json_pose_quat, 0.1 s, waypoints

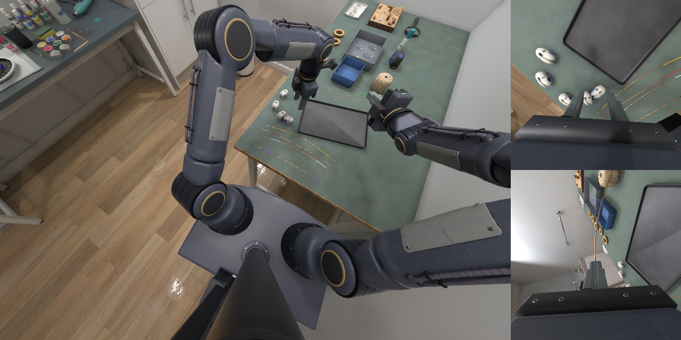R 575 -141 1025, 83 44 -34, -33 -10 -94, 0. L 567 79 908, 0 0 -100, -79 -62 0, 44. Camera 24 23 1457, 33 15 -93, 42 -91 0
{"right": {"position": [0.575, -0.141, 1.025], "rotation": [0.502, -0.687, 0.444, -0.281], "gripper": 0.000}, "left": {"position": [0.567, 0.079, 0.908], "rotation": [0.002, -0.899, 0.438, 0.001], "gripper": 0.044}}

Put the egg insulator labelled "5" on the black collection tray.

{"right": {"position": [0.574, -0.142, 1.025], "rotation": [0.500, -0.688, 0.446, -0.281]}, "left": {"position": [0.560, 0.080, 0.901], "rotation": [0.002, -0.859, 0.511, 0.001]}}
